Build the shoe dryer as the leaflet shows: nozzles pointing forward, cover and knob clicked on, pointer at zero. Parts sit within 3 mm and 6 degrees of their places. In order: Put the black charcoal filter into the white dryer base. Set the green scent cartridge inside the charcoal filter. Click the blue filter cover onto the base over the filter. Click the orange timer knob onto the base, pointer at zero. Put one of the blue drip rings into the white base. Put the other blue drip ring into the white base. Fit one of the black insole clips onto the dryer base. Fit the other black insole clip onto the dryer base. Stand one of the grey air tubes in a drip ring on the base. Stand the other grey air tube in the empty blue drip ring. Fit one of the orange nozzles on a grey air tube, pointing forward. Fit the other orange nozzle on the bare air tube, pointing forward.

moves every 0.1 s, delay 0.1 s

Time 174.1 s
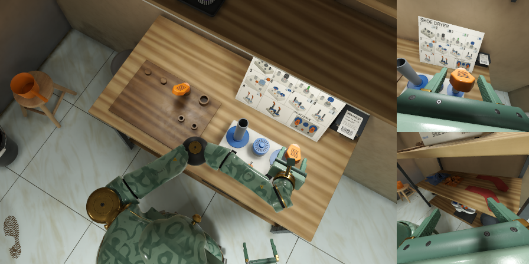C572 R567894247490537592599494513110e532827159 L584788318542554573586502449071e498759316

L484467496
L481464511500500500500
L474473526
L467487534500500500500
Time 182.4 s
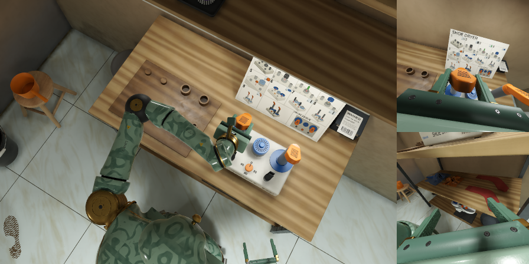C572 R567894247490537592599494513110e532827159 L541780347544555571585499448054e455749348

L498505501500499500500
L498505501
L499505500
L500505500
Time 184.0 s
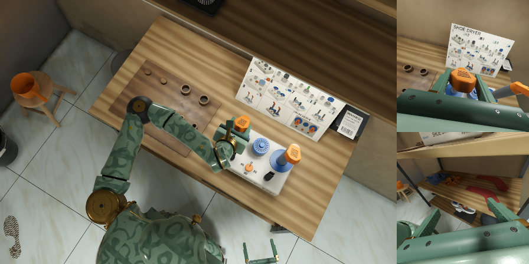C572 R567894247490537592599494513110e532827159 L540790348543555571586499448054e455754348

L500506500
L500500500
hold
hold
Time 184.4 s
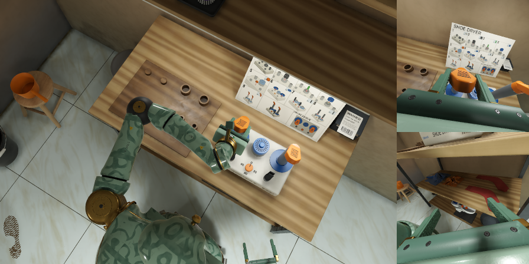C572 R567894247490537592599494513110e532827159 L540790348543555571586500448054e455755348

hold
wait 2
L499500499500500500500
L499500498
hold
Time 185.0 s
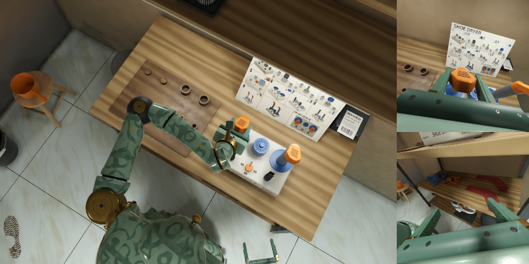C572 R567894247490537592599494513110e532827159 L540790348543555571586500448054e455755348

L500500499
hold
hold
hold
L499500500
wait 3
L500501500500500500517
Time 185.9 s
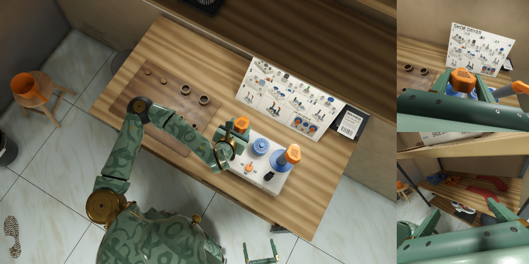C572 R567894247490537592599494513110e532827159 L540791348543555571586500448054e455755348

hold
hold
hold
L498495496500500500504
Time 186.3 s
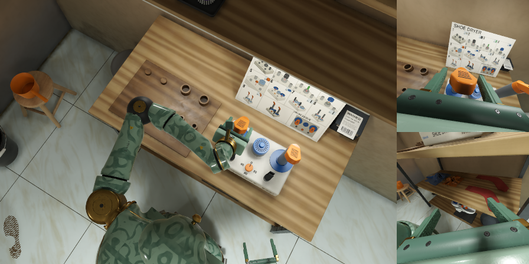C572 R567894247490537592599494513110e532827159 L540791348543555571586500448071e455755348

L494489491
L492483487500500500505
L490478485
L490471488500500500509
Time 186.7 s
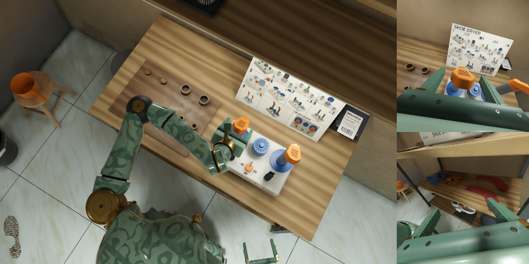C572 R567894247490537592599494513110e532827159 L538787345543555571586500448080e455752348

L491464494
L492458499500500501511
L492454501
L492455503499500500507
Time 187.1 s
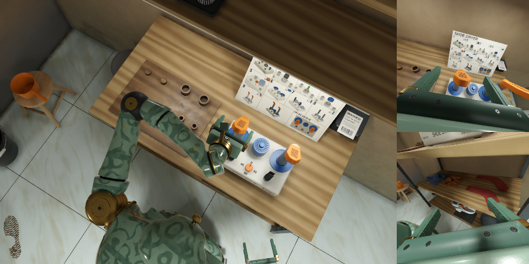C572 R567894247490537592599494513110e532827159 L534772341543555571585500448100e452741347

L493460503
L495468502500499500503
L497477501
L498486501
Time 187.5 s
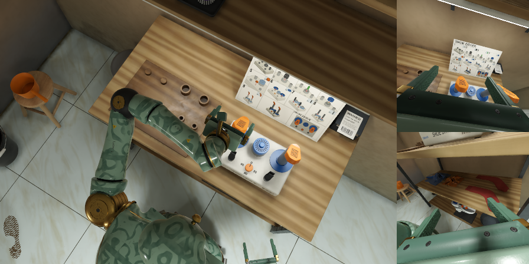C572 R567894247490537592599494513110e532827159 L531756343543556571586500448110e448732345

hold
hold
hold
L500499499
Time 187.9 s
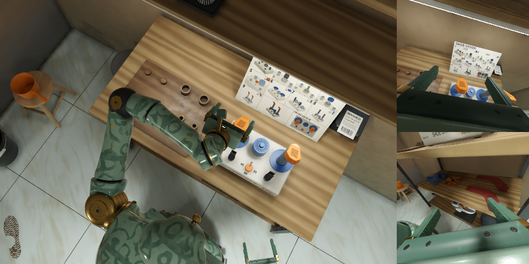C572 R567894247490537592599494513110e532827159 L531752343543556571586500449110e447730344

hold
hold
hold
hold
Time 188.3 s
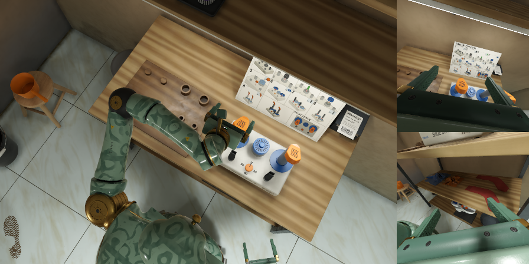C572 R567894247490537592599494513110e532827159 L531752343543556571586500449110e447730344

hold
hold
hold
hold
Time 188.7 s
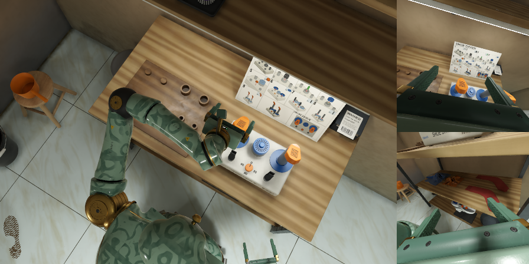C572 R567894247490537592599494513110e532827159 L531752343543556571586500449110e447730344

done
